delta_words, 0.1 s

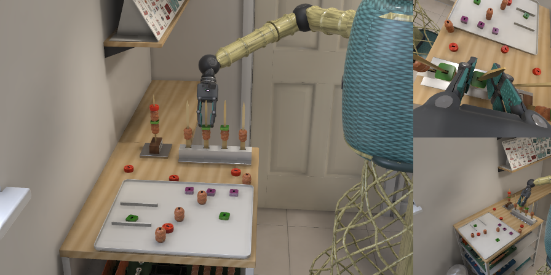R -6 884 2000, -6 79 -61, -100 -1 9, 33. Base. Camera 1049, 0 43 90, 100 0 0

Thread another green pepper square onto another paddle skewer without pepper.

R up 1 open 13
